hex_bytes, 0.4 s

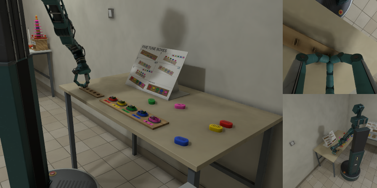R -374 480 1553, 0 100 0, -62 0 79, 4, tips 0 -11 137, 8 5 136, -9 5 136. Base. Camera 495, 0 32 95, 100 0 0

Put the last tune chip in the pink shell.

7F5804726800800800FFF800800800800800800800800800800800800
